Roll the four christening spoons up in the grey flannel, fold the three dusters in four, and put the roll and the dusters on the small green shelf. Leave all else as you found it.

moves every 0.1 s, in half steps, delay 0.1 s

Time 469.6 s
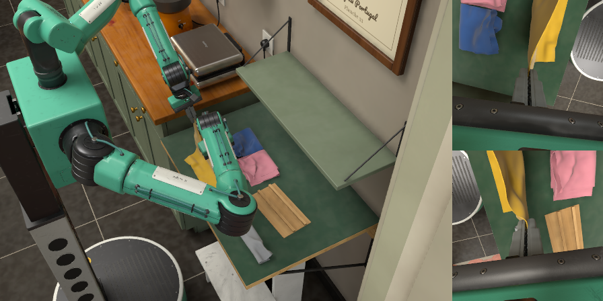C546 R481826552510597521588482544002e491764450 L455825603523597496412519456002e401721671

R549544525506500488500 L547546525506500486500e508556506
R551544527508500488500 L551546527506500486500
R553546527508500488500 L555546527506500488500
R555546527506500486500 L555546527504500488500
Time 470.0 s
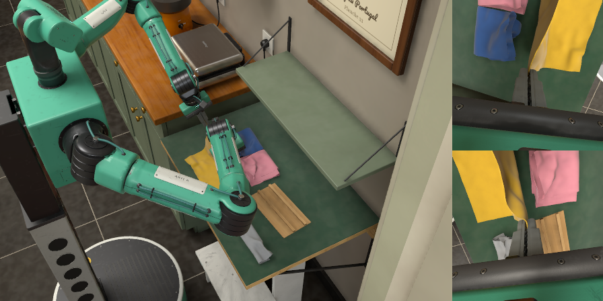C546 R492837558519595525586472543002e491769453 L466835608532595501415530457002e403733671

R553544527506500486500e501520526 L553544527504500488500
R542534523506500488500 L542534523506500486500
R526522515506500488500 L526522515506500486500
R502510502506500488500 L502510502506500488500
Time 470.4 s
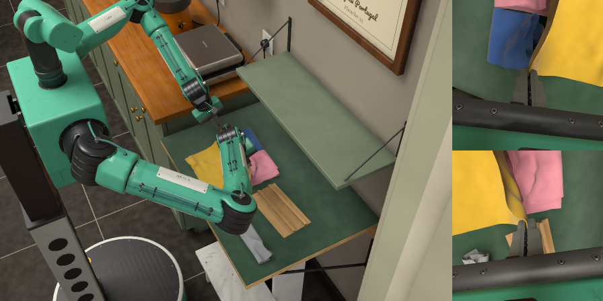C546 R504846563527592529583462541002e490774457 L478845614540591505418538459002e406742669

R480502492506500490500 L480502490504500490500
R464498483504500492500 L462500481504500492500e494514504
R454500477504500490500 L452502477504500492500e494516504
R447512473506500488500 L447512475506500488500
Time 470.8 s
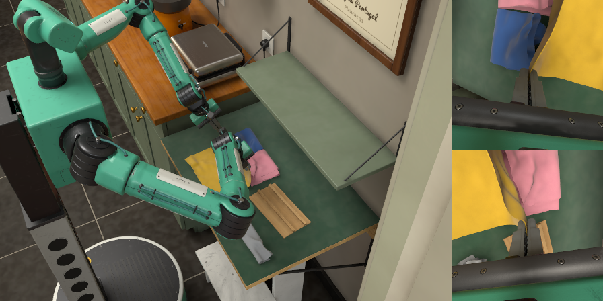C546 R501848562534588533580455540002e489776455 L475847613547588508421546460002e405746670

R443526471506500486500 L443526473508500486500
R441534473508500484500 L441536471508500484500
R441542473508500484500 L439544471506500484500
R445542473508500486500e472540483 L443544473506500484500e476586495
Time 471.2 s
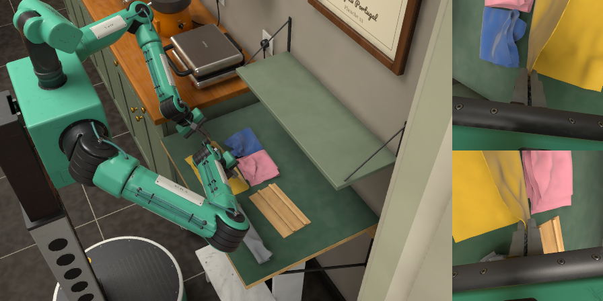C546 R490853556543583537574445538002e484783449 L464852607555582512426556463002e402756671

R450538477506500486500e474534487 L451540475506500486500e474584493
R456538479506500488500e474536489 L456538479506500488500e480570490
R462536481506502488500 L462536481506500488500e478564492
R476520487 L476520487e482544494
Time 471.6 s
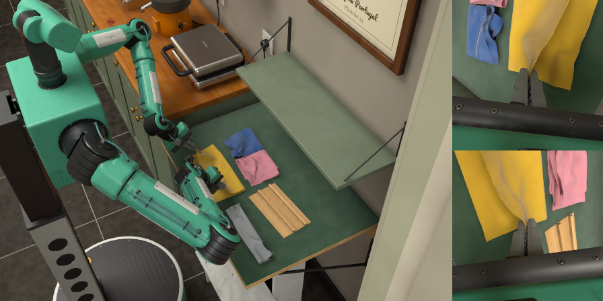C546 R479862551550576541568436535002e478792445 L452861601564576516432565466002e398773670

L490506496
hold
hold
hold
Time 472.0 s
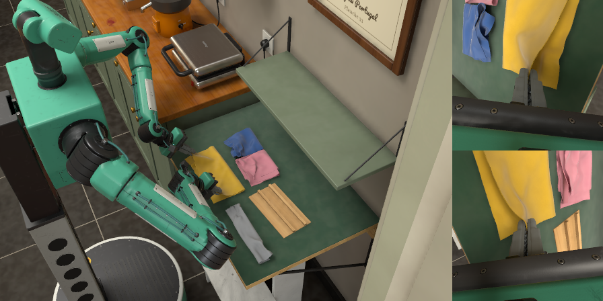C546 R476865549553574542567433533002e476795444 L450864600566573517434567467002e395779669

R498498500
hold
R498502500 L496502500
R496508498 L494508498
R494512496 L492514498
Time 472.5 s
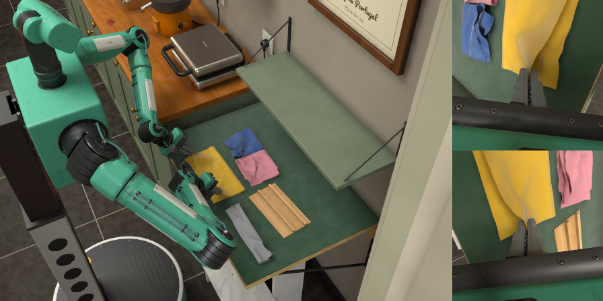C546 R476866549553574542567433533002e476795444 L449865600566573517434567467002e395779669

R494512494 L490514498
R494512494 L490514496
R494512496 L490514496
R496508496500500500510 L492510498500500500510
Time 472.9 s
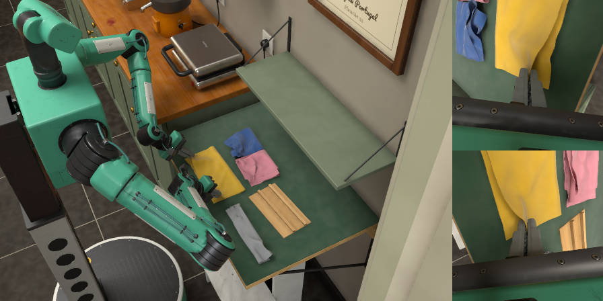C546 R475869548553574542567433533002e474796444 L448868599566573517434567467002e394782668

R498500498500500500507 L494504500500500500507
R498496500500500500508 L498498500
R498496500 L498496500500500498506
R498496500 L498496500
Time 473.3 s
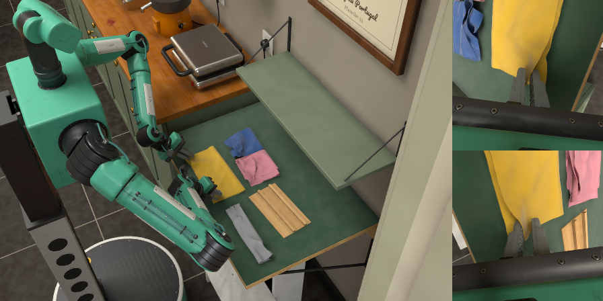C546 R475870548553574542567434533014e474796444 L447869599566573517434567467008e394783668

R496494498 L494496498500500500500
R492492496 L492492496
R484488494 L486486494
R480484492 L482484492e504494500
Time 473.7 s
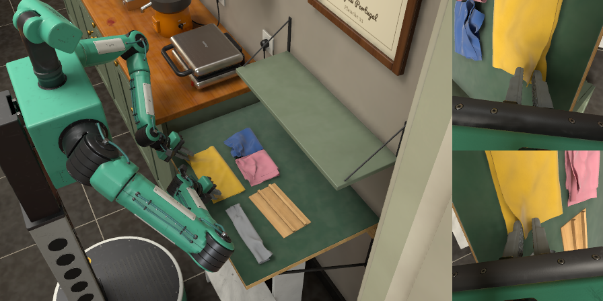C546 R474868547553574542567433533014e474796443 L446868598566573517434567467014e394783668

R480482490 L482484492
R480482490 L482482492
R482484490 L482482494
R480484492 L482482492
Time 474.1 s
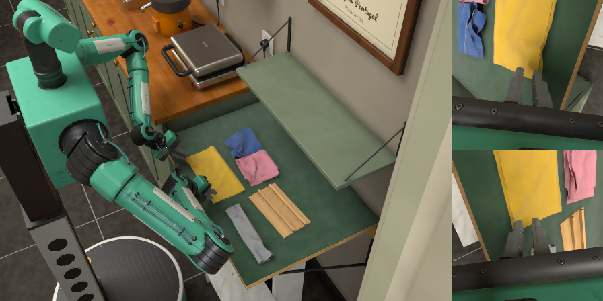C546 R470865545553574542567433533014e473796441 L442865597566573517434567467014e394782668

R480484492 L482484492
R484486494 L486488494
R492492496
L498498500
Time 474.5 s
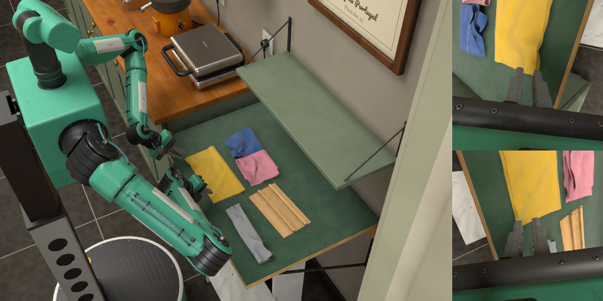C546 R466862544553574542567434533014e473796440 L439862595566573517434567467014e393782669

L498498500
hold
R498498500502506502503 L506494500502506504503
R498494500502518508500 L520486500504518510500
R500492500504524514504e502506514 L530482501504524512500
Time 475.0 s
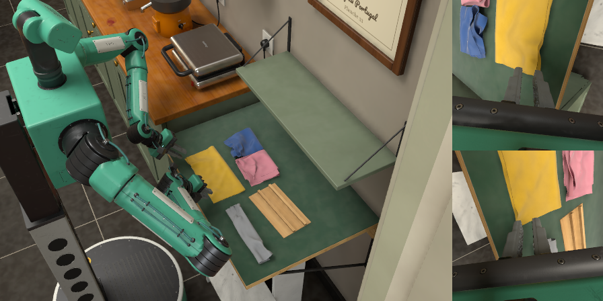C546 R466862543553575540569434530017e472796440 L441861595565575516431566470017e394781669

R500492500504526516500e504506514 L532482501504526514500e508454514
R502494500504528516500e502508514 L532482499506528516504e506460512
R500494500504528516500 L534482497506528516500e518450506
R500494500502528514504 L532484495504526514500e530442497
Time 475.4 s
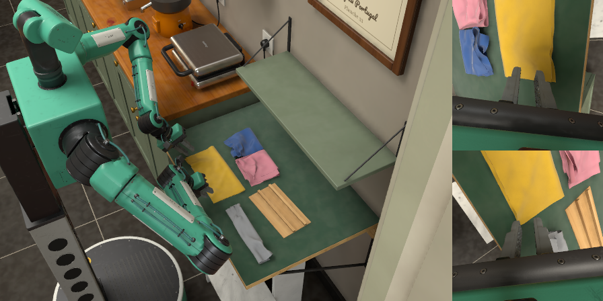C546 R467861544551580532581443513019e473798442 L448857595558581506420558488021e396771671

R500496500502528516500 L532486495504526514500
R500496500504528516500 L532490495504528514504
R500496500504526514500 L532494493506528516500e534450485
R500498502504526514504 L532494491506526516500e534460479
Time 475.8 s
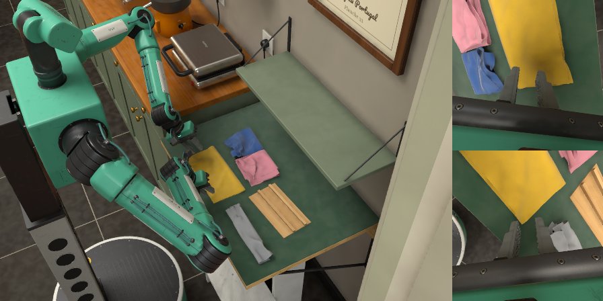C546 R467860544547585523588453494023e472800445 L456855594549587498413549507025e403759670

R500498502504528516500 L534496491506526514500e532464479
R500498500504528516500 L534498491504528514504e531468477
R502498500502528516500 L536498491504528514500e527482477
R502498502502526516504 L536496489506526514500e527492475
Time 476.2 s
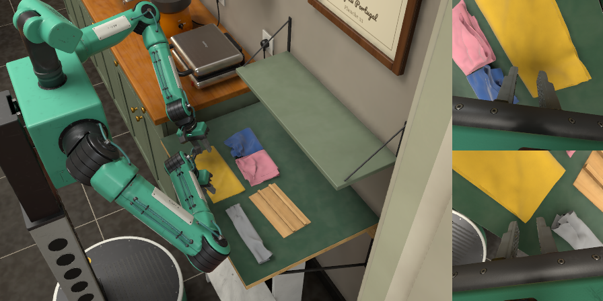C546 R468860544541590516590464474027e471803447 L464855592537592492412538527029e410751665

R502500504504526516500 L536498487506526516500e527494475
R502500502504528514500 L536498485504528514504e529492471
R502500500504528514500 L536498481504528514500e535488463
R502500500504526516504 L534498481506526514500e539490455
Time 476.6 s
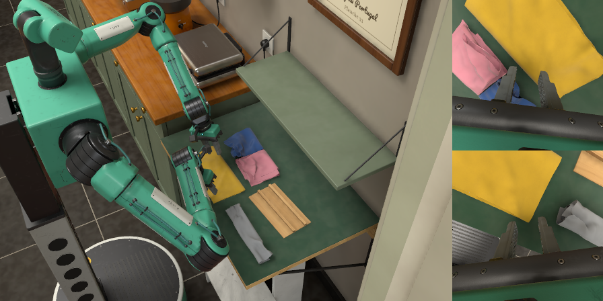C546 R469860545533594511585476454031e470804449 L472855589525596489415527546033e416749660

R502498502502528516500 L533496477506526514500e535494457
R502498502502528514500 L531498473506528514504e535504453
R502500504504526514500 L529500473506528514500e533512451
R504502504504528516503 L529500467504528514500
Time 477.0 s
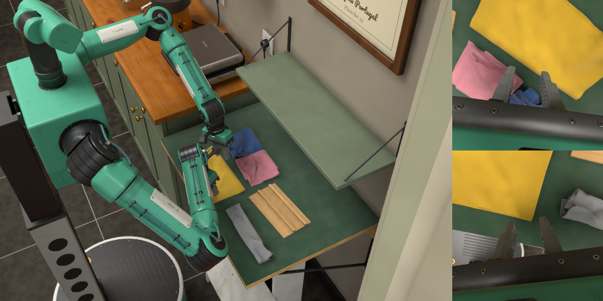C546 R470860545523597507576486437035e469807450 L480855584511599490424515564037e424748650

R502504502504528516500 L527504461504526514500
R502506502504528516500 L529508457506526514503
R504506502504526514500 L531512453506526514500
R504508504504526514503 L531516449506528514500
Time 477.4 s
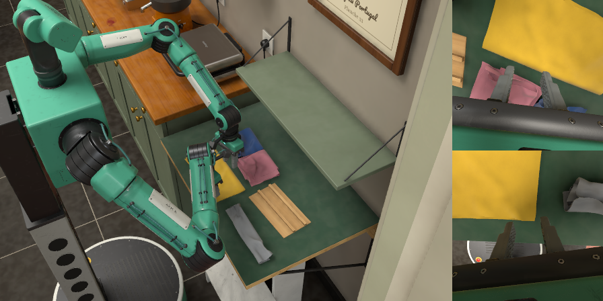C546 R471861546513599506562497422038e467808450 L487856575498600492438505578040e431753638

R504510504504526514500 L529518447504526514500e530540409
R504510504502522512500 L525524443504522510500
R506512504502516510500 L519532436504516506500
R504508504502510506500 L511528448502508504500
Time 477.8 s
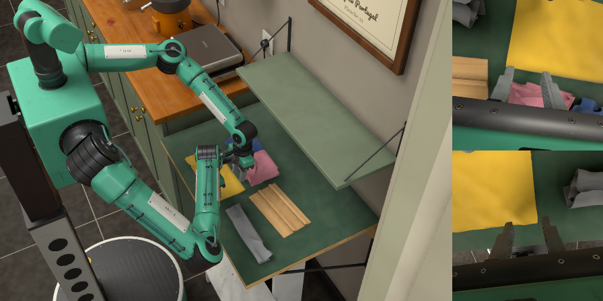C546 R472864546504600507547504412041e465811450 L494862562486599497453496588040e437762618

L503512476
L498500498500500498500
L496498504
hold
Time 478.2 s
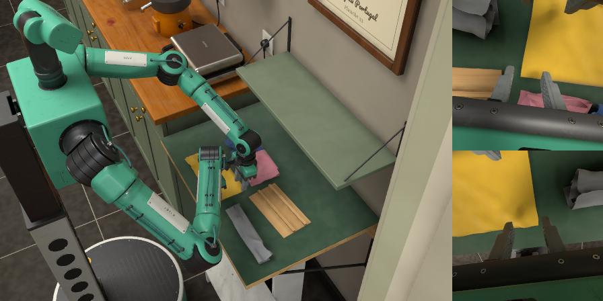C546 R473865547502600507544506411041e465811451 L495865557485599498455495589040e438767609

R500502500 L498502500
R500510498 L500508500
R500516496 L500514500
R500516496 L498516498
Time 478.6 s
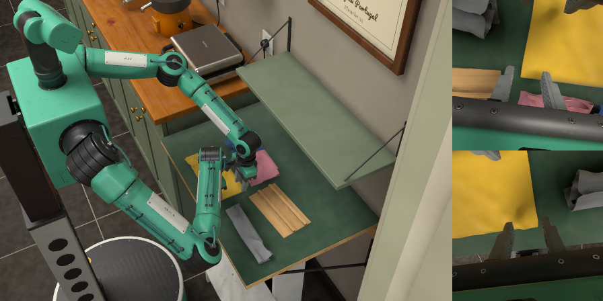C546 R473867546502600507544506411041e464812451 L495866557485599498455495589040e438768609

R500516496498500500500 L496516498
R500516498 L498514498e494526488
R498514498 L498512500e494526490
R498510500 L496510500
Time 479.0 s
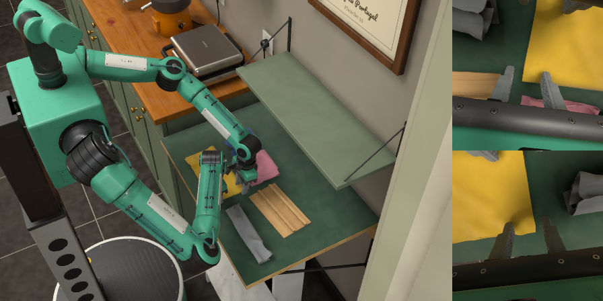C546 R474871545502600506544505411041e463812450 L495870556485599498455495589040e437772607

R498506500 L498506500
R498506500 L498506500
R498506500 L496506502
R496506502 L496506502
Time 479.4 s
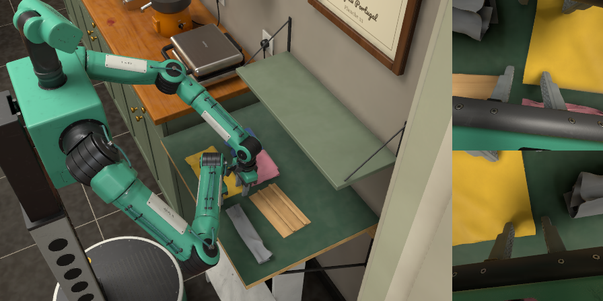C546 R474873545502600506544505411041e463813450 L495872556485599498455495589040e436774606

R496504502 L498504502
hold
R496502502500500502495 L498502502500500500496
R496502504502500502500 L496502504
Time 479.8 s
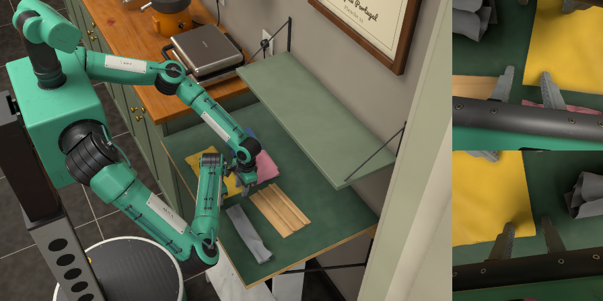C546 R474873545502600506545505411038e463813450 L495873556485599498455495589040e436775606

R496502504502500500496 L496502506502500500496
R496502506 L496502508
R494502508502500502496 L494502508502500502496
L494502510
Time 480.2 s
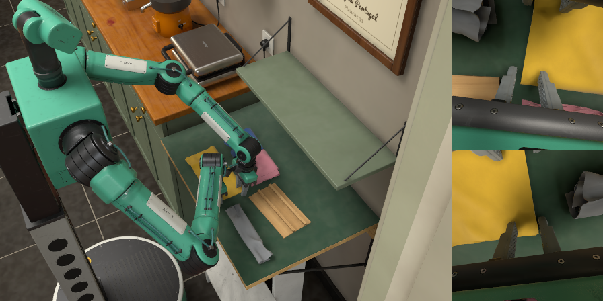C546 R473873546501600507545506411028e463813450 L495873557485599498455495589029e436774606

R494502508502500500495 L494502510502500500495
R494502508502500500500 L494502510504500500500
R494502508502500502496 L494502510504500502496
R496502506504500502500
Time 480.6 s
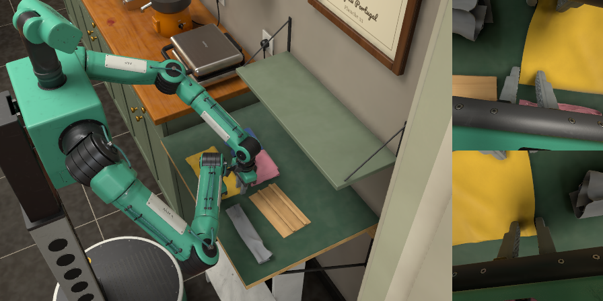C546 R473873547501600508545507411020e462813451 L494873558485599499455494589021e436774606

R496502506504500500496 L494502508504500502495
R494502508 L494502510
R494502508500500500495 L494502510500500500495
R494502508e506498506 L494502510
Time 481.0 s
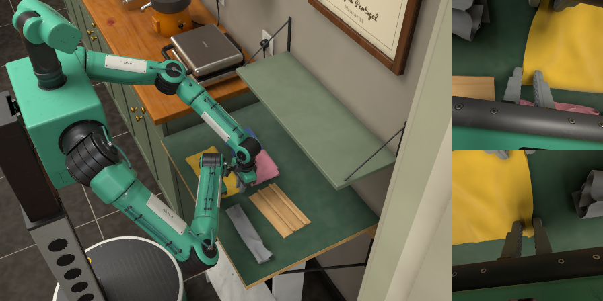C546 R473873547500600510545509411014e462813451 L494873558484599501455492589014e436774606

R494502508500500500493 L494500510500500500493
R494502508500500500493 L494500510502500500493
R492502508 L496502506
L496502506500498500495
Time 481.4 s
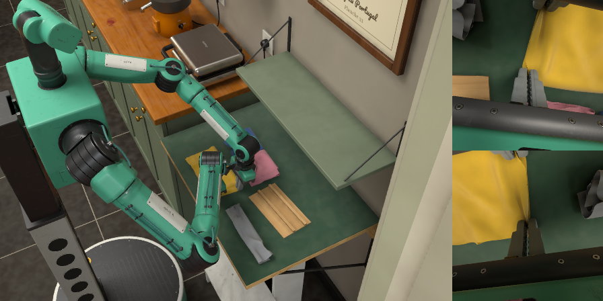C546 R472873549500600509545508411004e463813452 L493873560484599501455492589004e436774608

hold
L498502504500500500500
hold
hold
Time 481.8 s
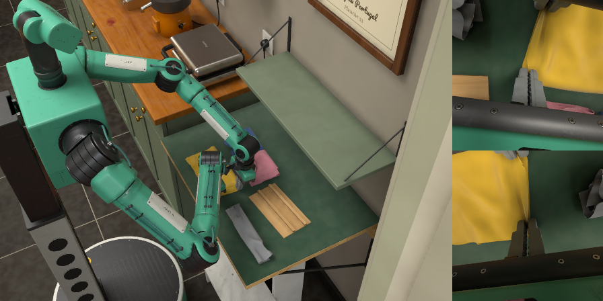C546 R472873549501600509544508411004e463814452 L493873560484599501455492589002e436774608

R496502500
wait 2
R496498502502500500500 L498498504
R494492504 L498492504502500500500
R494484504502500500500 L498486504
R494478506504500500495 L496478504504500500500
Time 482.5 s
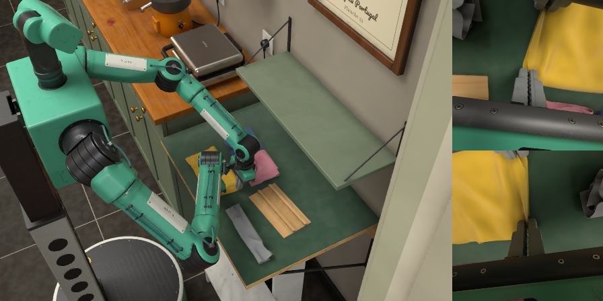C546 R472872550501599510544509411004e463814452 L493872560483599501455491589002e436773609

R494468508506500498500 L496466508506500502500
R492460512510500498500 L494458512508500502500
R490452516512502500500 L490450516508500502500e510460510
R486448520510502500500 L490446520508500500500
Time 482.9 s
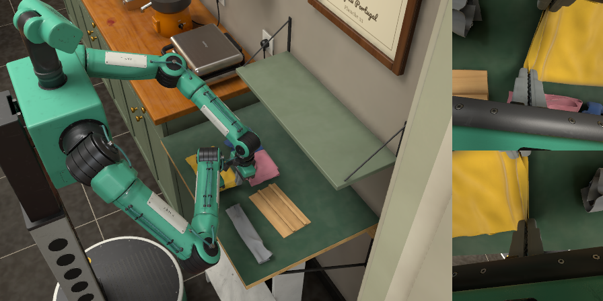C546 R471866551502599516545513411003e463813451 L492866562482598505455487589002e437769610

R485444526502500498500 L485442528
R481444532496500496500 L481442534498500498500
R477446540494500494500 L479446542494500498500
R475454543494500494500 L477452546492500498500
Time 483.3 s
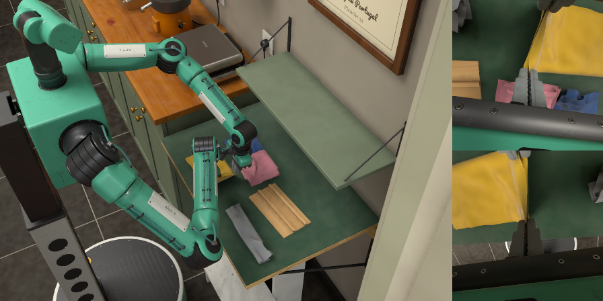C546 R468854557503598518544515412003e465812455 L490854567483598508455485588002e437759619

R473460547490500494500 L475458549488500494500e472466581
R471468551484500492500 L471468553484500492500e466472585
R469476555482500490500 L469476557482500492500e458484587
R467484557480500492500e520482604 L469482559480500492500e448494589
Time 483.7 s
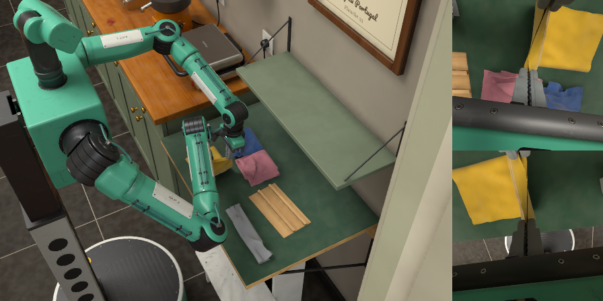C546 R463846567508599511545506411003e468813472 L484846577487599499455495589002e432751637

R465496559480500492500e530464607 L467496559480500490500e442506587
R465506559480500490500e528454607 L469508561478500490500e436514583
R467516555480500490500e520452602 L469518557478500490500
R471522547480498492500e510452596 L473522551480500490500
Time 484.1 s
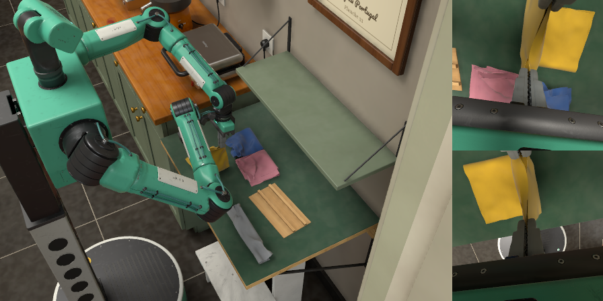C546 R456845580516599496544489411003e473807496 L478845590494599485455511589002e419751656

R473526539484498492500e502460582 L477526544482500490500
R477530534488500494500e496468570 L479530536486500492500
R479534528488500496500e493474562 L483532528488500492500
R483536524488500496500e489476558 L487536524488500492500
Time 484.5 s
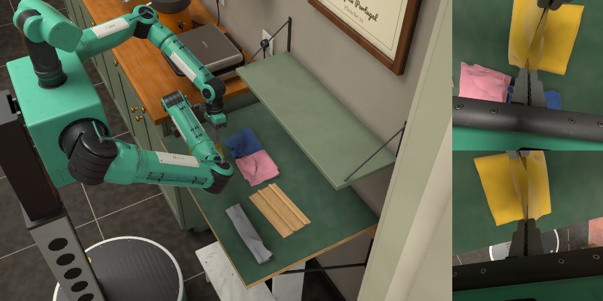C546 R451851590523596483543474414003e474798514 L472851600500596472457525586002e407757667

R486540518488500496500e485480552 L490542520488498492500
R488542514490500496500e479494542 L492542514488498494500
R492526506494500498500 L494526508492500496500
hold
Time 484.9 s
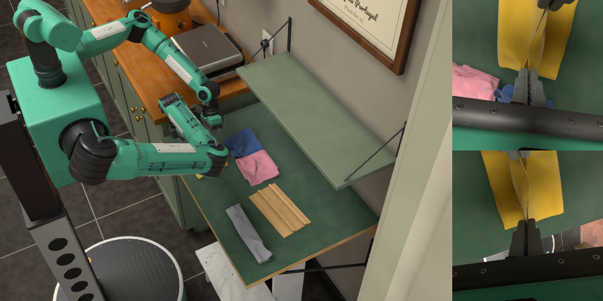C546 R448860595527593474542465416003e471794526 L470860605504593463457535583002e400764671

hold
hold
hold
R492512506498500500500 L496510506498500498500
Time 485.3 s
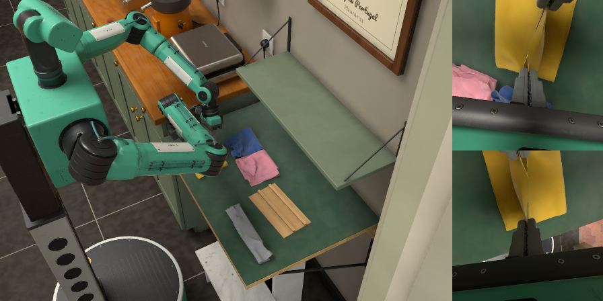C546 R448861595527593474542464417003e470794527 L469861605505592462458536583002e399765671

R488522514 L492522514
R488524514496500498500 L492524516496498498500
R488522512 L494520512496500496500
R490522508498500500500 L496520508498500496500
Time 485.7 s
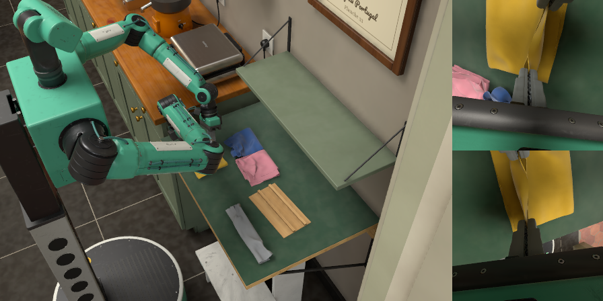C546 R447865598528591471541461417003e467796530 L468865608505591460458538582002e396768672

R492520504 L498518506
R494516502498500500500 L498514504498500498500
R494512502498500500510 L498510504498500498510
R494504500500500502506 L500502502500500498506
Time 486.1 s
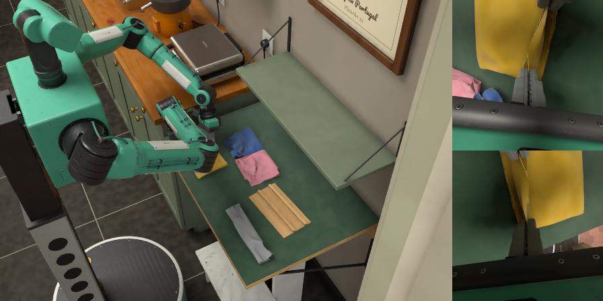C546 R446869600529591470540459418003e463797533 L467869610507591458459541582002e394772673

R498500496500500502500
hold
L498498496
R498498498
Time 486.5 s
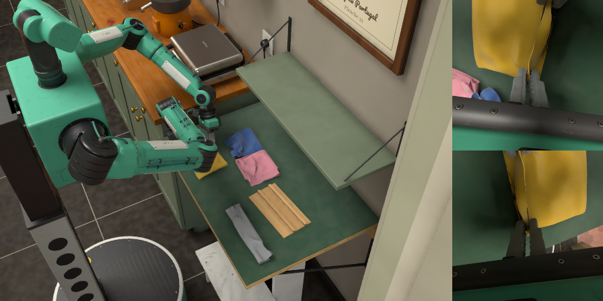C546 R445870600529591469541459418007e463798533 L467870610507590458459541582006e394772673

R498498498500500500507 L498498498500500500508
R498498498
hold
hold
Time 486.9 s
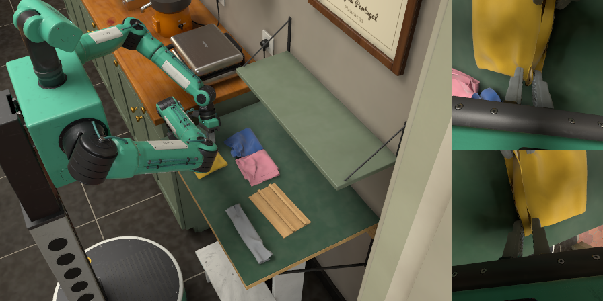C546 R445870600529591469541459418014e462798533 L467870610507590458459541582014e394772673

L498496498
R498498500 L498496500
R496498504 L496498504
R494496508502500500500 L494498508
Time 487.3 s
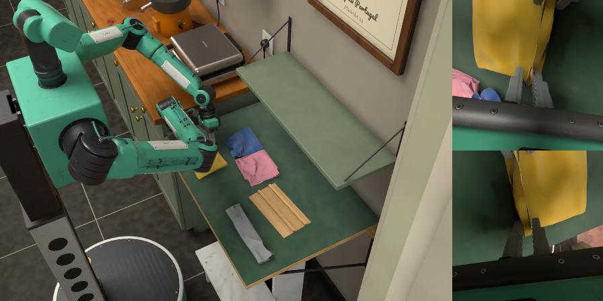C546 R445870600529591469541459418014e462798534 L467870610507590458459541582014e394772673

R492496512 L492498512502500502500
R490496516504500502500 L490496516
R488496518 L490496518504500500500
R490496516 L490496516504500500500e496490506
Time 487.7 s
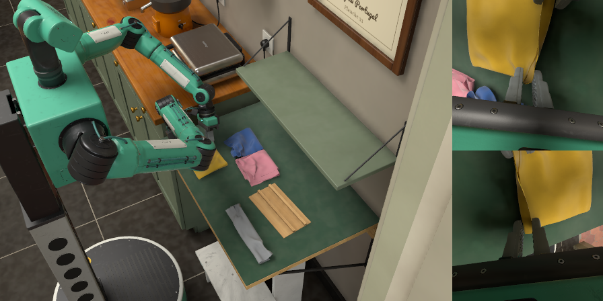C546 R444870603528591470541461418014e461798536 L465870613506591459459540582014e392772674

R492494512504500502503 L492494512504500502503e504488502
R496484508510500504500 L494484506508500506500
R498472502516500506504e526490483 L496472502514500508500
R498458498518500508500 L498458500518500508500
